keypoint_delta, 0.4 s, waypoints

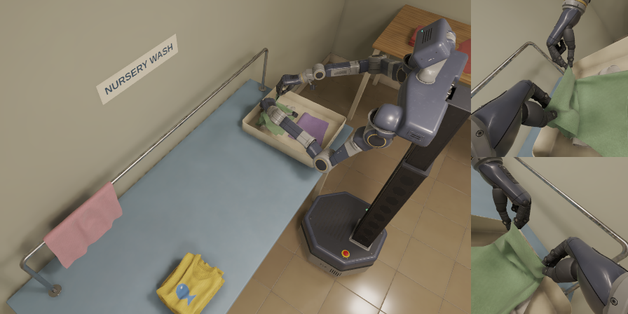R 283 1279 1451, -41 91 0, -91 -41 0, 0, tips 16 40 125, 25 51 126, 6 51 126, -10 43 56, -22 42 51. L 203 1292 1325, -18 90 40, 8 42 -90, 0, tips 17 -38 125, 25 -52 126, 7 -50 126, -10 -43 56, -22 -42 51. Base. Camera 2218, 2 79 61, 100 -3 0

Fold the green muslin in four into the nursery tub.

R541532481488495494489493492t501518493i497491497m500492495r499500500l501499501 L525531476498494513499492512t500483493i496513495m499509496r500500500l500500500
